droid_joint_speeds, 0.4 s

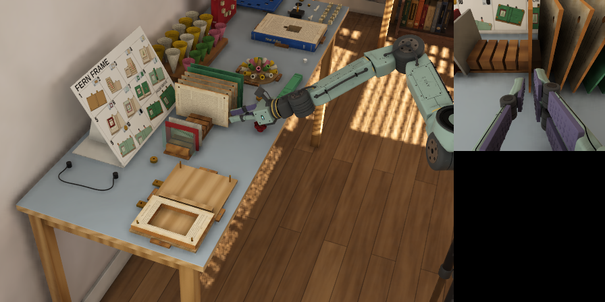R joints 63 108 -108 111 28 -38 -88, 900 -93 57, 88 1 -47, 1 -100 0, 12. Torso joints 604. Base. Camera 330 1406 1220, 29 -72 -63, -92 -38 1

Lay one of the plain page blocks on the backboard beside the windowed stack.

[-0.19, -0.10, -0.09, -0.31, 0.01, 0.10, -0.06, 0.90, 0.000, 0.000, 0.000, 0.000]
